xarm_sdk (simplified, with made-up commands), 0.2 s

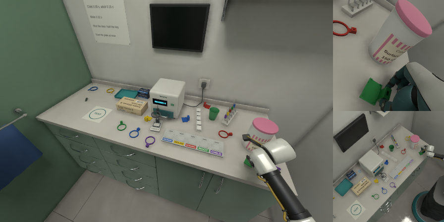R 400 -452 70, -6 5 -100, 69 -72 -7, 10, tips 15 29 124, 16 63 126, 6 45 62, -10 42 56, -22 42 51. Base. Camera 75 -8 669, 77 -2 -64, -3 -100 0
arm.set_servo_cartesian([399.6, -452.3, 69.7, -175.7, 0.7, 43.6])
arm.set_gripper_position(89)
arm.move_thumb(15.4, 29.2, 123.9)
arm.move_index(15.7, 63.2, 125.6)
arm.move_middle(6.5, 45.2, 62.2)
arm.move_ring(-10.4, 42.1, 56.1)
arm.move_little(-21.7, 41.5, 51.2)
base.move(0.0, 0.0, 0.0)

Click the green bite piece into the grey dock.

arm.set_servo_cartesian([425.6, -425.9, 74.3, -173.3, 0.0, 59.1])
arm.set_gripper_position(0)
arm.move_thumb(16.7, 40.2, 120.9)
arm.move_index(17.1, 51.4, 121.7)
arm.move_middle(6.5, 45.3, 62.1)
arm.move_ring(-10.4, 43.6, 55.4)
arm.move_little(-21.3, 41.5, 51.1)
